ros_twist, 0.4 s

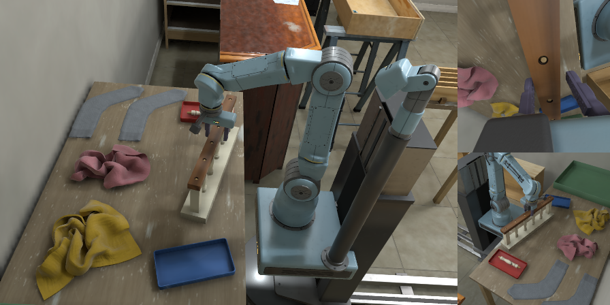R 372 -70 947, 0 0 -100, -97 23 0, 48. Camera 359 842 1758, -4 -71 -70, -100 -1 8

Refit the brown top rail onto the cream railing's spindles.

twist: {linear: {x: 0.006, y: -0.002, z: 0.149}, angular: {x: 0.00, y: 0.00, z: 0.00}}
gripper: {position: 0.048}
